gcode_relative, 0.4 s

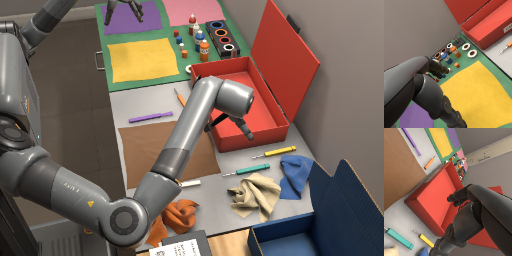R 657 -126 183, 44 -2 -90, 2 100 -2, 96, tips 17 -13 122, 29 106 123, 6 107 125, -18 107 121. L 431 459 192, 0 0 -100, -100 0 0, 96, tips 17 13 122, 29 -106 123, 6 -107 125, -18 -107 121. Base. Camera 300 -844 971, 20 67 -72, 96 -28 1

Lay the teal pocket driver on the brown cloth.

T1 G91 G1 X-41.8 Y-29.3 Z0.5 A1.1 B14.9 C-1.9 S96.0
